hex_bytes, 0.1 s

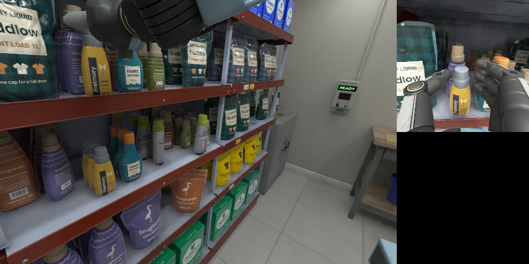R -245 -58 496, -72 4 69, 69 0 72, 51, tips 0 -38 176, 30 36 178, 0 36 178, -30 36 178. Base. Camera 444, 2 35 94, 100 -6 0

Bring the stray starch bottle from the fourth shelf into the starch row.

80B7F1827800800800B288008008008007F08028007EF802800800800800800800
